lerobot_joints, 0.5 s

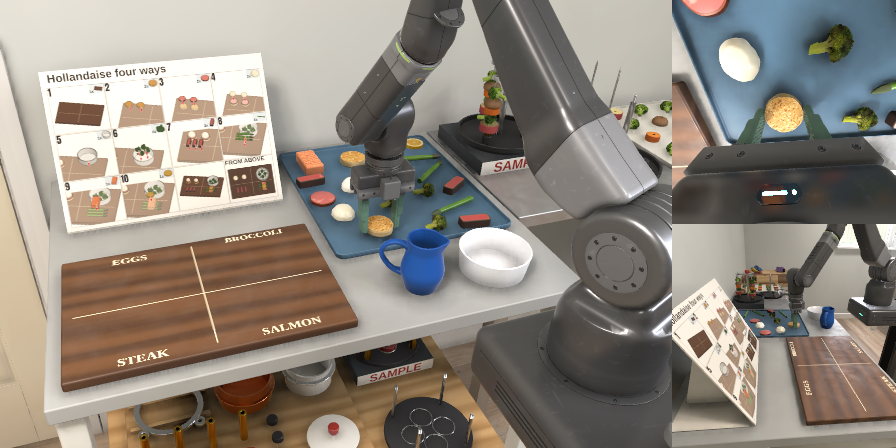R joints -20 54 90 0 36 20, 543 109 26, 0 0 -100, 0 -100 0, 54. Torso joints 517. Base. Camera -384 551 696, 78 -30 -55, -34 -94 3
{"j1.pos": -20.3, "j2.pos": 53.9, "j3.pos": 90.1, "j4.pos": 0.1, "j5.pos": 36.1, "j6.pos": 20.4, "grip.pos": 49, "t1.pos": 516.9, "forward.pos": 0.0, "left.pos": 0.0, "turn_left.pos": 0.0}

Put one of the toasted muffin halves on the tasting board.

{"j1.pos": -20.3, "j2.pos": 51.6, "j3.pos": 90.2, "j4.pos": 0.1, "j5.pos": 38.3, "j6.pos": 20.4, "grip.pos": 49, "t1.pos": 516.9, "forward.pos": -0.2, "left.pos": -0.2, "turn_left.pos": 0.0}
